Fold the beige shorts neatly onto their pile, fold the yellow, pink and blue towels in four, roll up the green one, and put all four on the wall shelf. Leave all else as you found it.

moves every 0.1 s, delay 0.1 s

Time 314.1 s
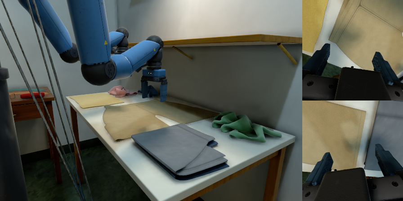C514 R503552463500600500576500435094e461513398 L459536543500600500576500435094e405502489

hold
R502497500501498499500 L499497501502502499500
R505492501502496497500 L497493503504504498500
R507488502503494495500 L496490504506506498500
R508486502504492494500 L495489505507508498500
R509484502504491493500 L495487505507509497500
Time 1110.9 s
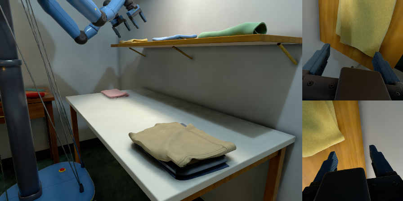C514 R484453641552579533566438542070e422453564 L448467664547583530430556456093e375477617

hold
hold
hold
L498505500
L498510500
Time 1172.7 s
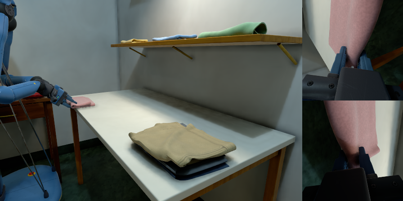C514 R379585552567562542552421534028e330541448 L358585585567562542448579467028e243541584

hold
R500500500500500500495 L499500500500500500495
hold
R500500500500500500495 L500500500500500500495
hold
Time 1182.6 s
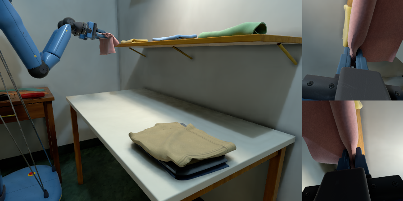C514 R430476584582523552520403513015e353522510 L409476617582523552481597488013e310522579

R500480500e500480500 L500480500e500480500
R500479500e500480500 L499479500e501480500
R500480499e500480499 L499480500e500480500
R499481499e499480499 L500481500e499480500
R499481500e499480499 L500481500e499480500
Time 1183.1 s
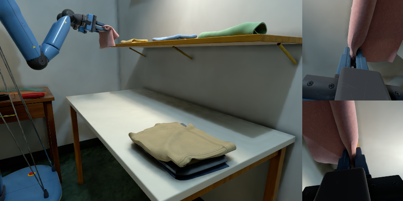C514 R430464584582523552520403513015e353511510 L409464617582523552481597488013e310511579

R500479500e500480500 L499480500e500480500
R500479500e501480501 L499479500e500480500
R500480499e500480500 L500480500e500480500
R500480499e500480500 L500480499e500480500
R500481500e499480499 L500481499e499480499
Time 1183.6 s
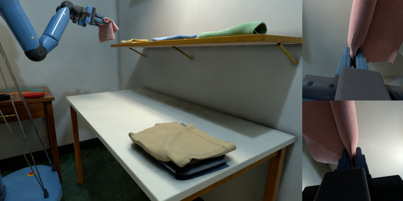C514 R430454584582523552520403513015e353500510 L409453617582523552481597488013e310501579

R500485500e498481496 L499485500e496481499
R499491500e497486496 L499491500e495486499
R499496499 L499496500
hold
hold
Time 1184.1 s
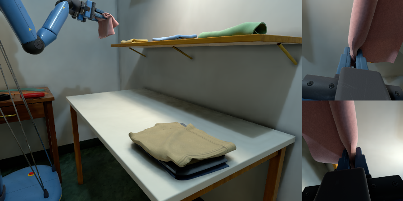C514 R430447584582523552520403512015e352493509 L409446617582523552481597488013e308493578

hold
hold
hold
hold
B503497500
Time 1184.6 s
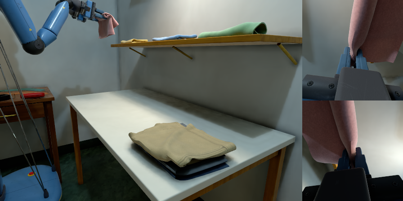C514 R430447584582523552520403512015e352493509 L409446617582523552481597488013e308493578

R500499500 B508494500
B514490500
B518487500
B522484500
B525482500
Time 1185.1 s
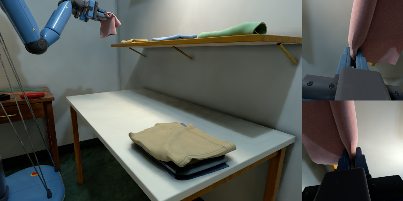C514 R436447584582523552519403512015e359493509 L415446616582522552481597488013e315493578

B528479500
B531477500
B533476500
B534475500
B535475500
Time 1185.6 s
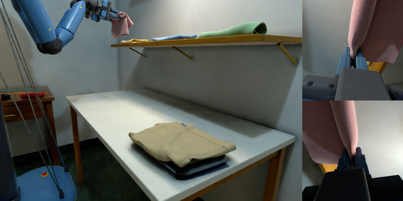C514 R456447582582523552520403512015e379493507 L435446615582522552481597488013e334493577

B536474500
B535474500
B534475500
B532477500
B530478500
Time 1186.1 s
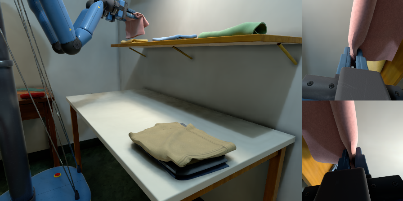C514 R481447581582523552520403512015e402493506 L459447614582523552481597488013e358493575

B527480500
B524482500
B521485500
B517488500
B512492500
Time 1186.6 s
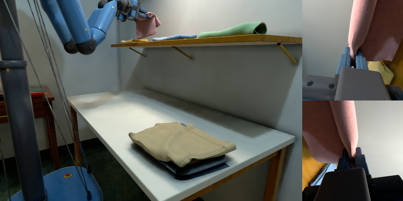C514 R499448580582523552520403512015e420493505 L477447612582523552481597488013e376493574

B507495500
hold
hold
hold
hold
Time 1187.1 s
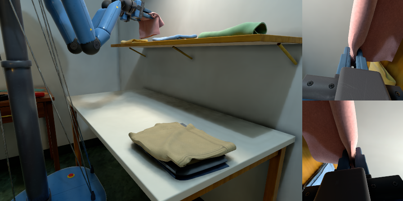C514 R503447580582523552520403512015e424493504 L481446612582523552481597488013e380493574

hold
hold
hold
hold
hold
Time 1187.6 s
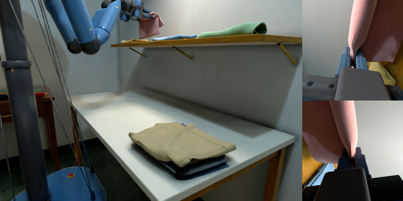C514 R503447580582523552520403512015e424493504 L481447612582523552481597488013e380493574

hold
hold
hold
hold
hold
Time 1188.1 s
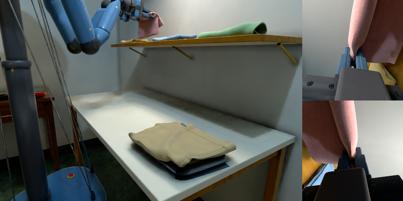C514 R502447580582523552520403512015e424493504 L481446612582522552481597488013e380493574

hold
hold
hold
hold
hold
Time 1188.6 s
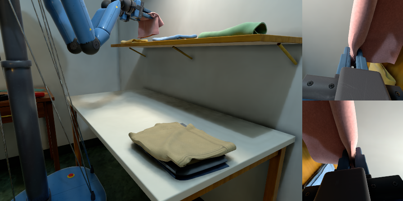C514 R502447580582523552520403512015e424493504 L481446612582522552481597488013e380493574

hold
hold
hold
hold
hold
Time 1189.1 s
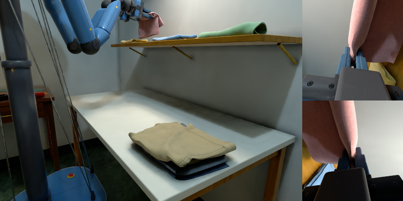C514 R502447580582523552520403512015e424493504 L481446612582523552481597488013e380493574

R501500500 L501500500
R505500504501500499500 L506500504
R511499507 L511500507501500499500
R514500509501500498500 L514500509501500498500
R514500509501500498500 L515501510501500498500
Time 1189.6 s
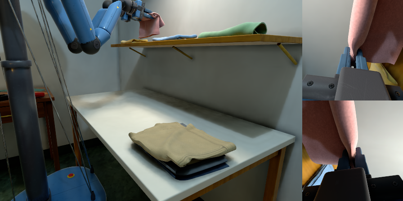C514 R505447581582523552519403512015e425492505 L483447614582522552481598489013e382492574

R513501509501500498500 L514501509
R513501508501500498500 L513502508501500499500
R512501508502500498500 L513501508501500498500
R512501508502500498500 L513501508501500498500
R513501508501500498500 L513503508
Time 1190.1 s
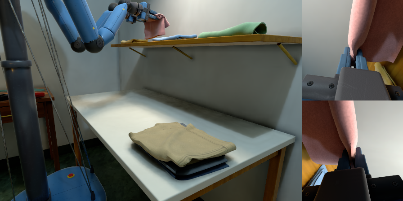C514 R512448586583519552516402510015e429491508 L492448619583519553484598490013e385491576

R513501508501500498500 L513503509501500499500
R513502508 L513503509501500498500
R513503509501500498500 L513503509501500498500
R513503509502500498500 L514503509501500498500
R514503509502500498500 L515503509
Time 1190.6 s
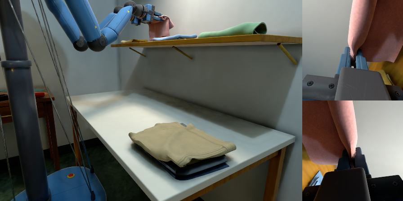C514 R520450591584516553514401509015e432489510 L499449624583516553486599491013e389489578

R516503510501500498500 L515504510501500498500
R517504510501500498500 L516505511
R515505509502500498500 L514505510501500498500
R511507507502500498500 L512506507502500498500
R507506505501500498500 L507507504
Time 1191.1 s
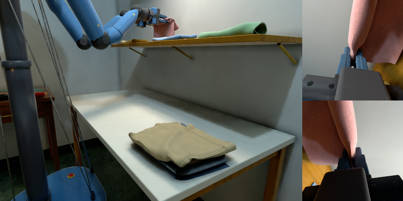C514 R529452596584513553511401506015e436486513 L508452629584513553489599493013e393486580

R502506502 L502506502501501499500
R499508499 L499508499
R497509498501500499500 L497509498
R496509497 L496510498
R495509497 L496509497
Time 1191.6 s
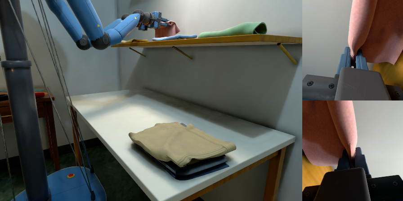C514 R530457597584511553509401505015e435487512 L510457630584511553491599494013e392487580

R495507497 L495507497
R495505497 L494505497
R494505496 L494505496
R493504495 L493504495
R492503495 L492503495
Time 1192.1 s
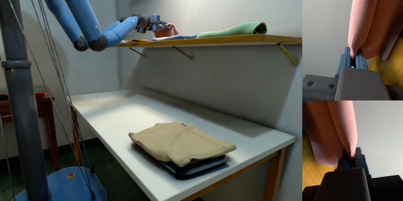C514 R528461596584511553509401505015e432489509 L507461629584511553491599494013e388489579

R492503495 L492503495
R492503494 L492503495
R492503494 L492504495
R493503495500500500500 L492504495
R493503495 L492503495499499500500
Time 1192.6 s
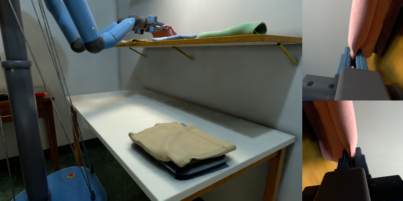C514 R523463593584511553509401505015e429491505 L503463626584511553491599495013e383491577

R492504495500500501500 L492504495499499501500
R492504495499500501500 L492503495
R492503495 L492503495500500501500
R492503495 L492504495499500501500
R492503495500500501500 L492503495499500501500
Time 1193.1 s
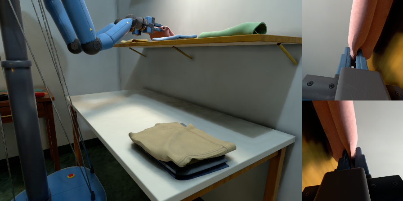C514 R519465590584513553511401507015e426493503 L498465623584512553489599493013e379493576

R493503495 L493503495
R496501497
R498500499500500500500 L498500499
R500500500
L500500500
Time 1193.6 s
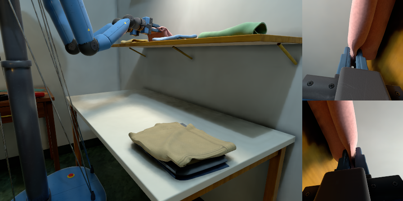C514 R516466588584514553512401507015e424494500 L496466621584514553489599493013e377494575

hold
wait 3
L500499500
R500499500
hold
hold
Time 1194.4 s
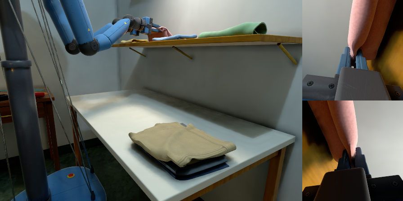C514 R516466589584514553512401507015e424494501 L496466621584514553488599493013e377494575

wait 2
R495501497499500501500 L495501497499500502500
R491503494498500503500 L491503494498501504500
R489504493497500504500 L489504493497501504500
R489503494497500504500 L489504494497500504500
R490504494497500504500 L490505495497500504500
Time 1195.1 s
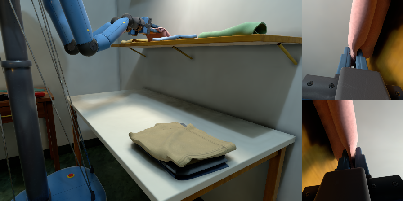C514 R513468587583519553516402510015e423495499 L493468619583519552484598490013e375495574

R491506494497500504500 L491506495498500504500
R492506495497500504500 L492506495498500504500
R492506495497500505500 L492506495497500505500
R492506495497500506500 L492506495496500505500
R492506495496500506500 L492506494496500506500
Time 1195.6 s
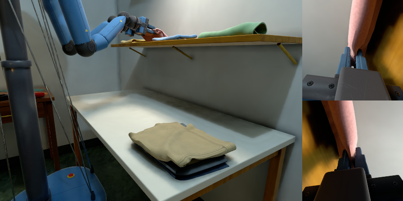C514 R508471584581527551523404515015e421495498 L488471617581528551476596485013e372495574

R492507495496500506500 L492507495496500506500
R492507495496500506500 L492507495496500506500
R493508495496500507500 L492508496496500507500
R493508495496500507500 L493508496496500507500
R494508495495500506500 L494507496496500506500
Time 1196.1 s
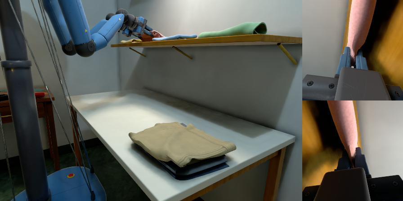C514 R504475581577540549534408521015e420495498 L483475614578541548466591479013e372495573

R494508496495500506500 L494507496496500506500
R494508497496500507500 L494508496496499507500
R494508497496500508500 L494508497496499507500
R495508496495500508500 L495508497495500507500
R495508496495500507500 L495508497495500507500
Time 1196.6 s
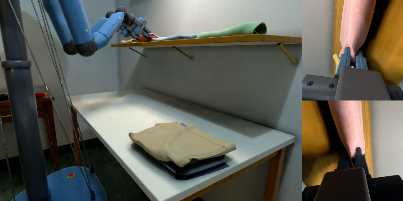C514 R501479579572552546544415528015e421495499 L480479612572553545455585472013e374495573

R495508496495501507500 L495509497495500507500
R496508497495501507500 L495508497496500507500
R497505498497500505500 L497504498497500505500
L499501499
hold
